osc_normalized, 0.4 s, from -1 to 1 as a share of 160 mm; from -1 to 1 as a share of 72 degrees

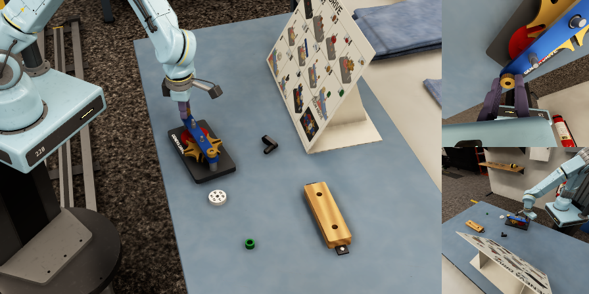R 511 166 79, -1 0 -100, 41 -91 0, 22. Camera 1344 -786 1064, -46 60 -66, 83 56 -7

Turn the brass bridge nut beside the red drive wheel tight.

[-0.032, -0.005, -0.001, -0.005, -0.003, -0.341, 1.00]
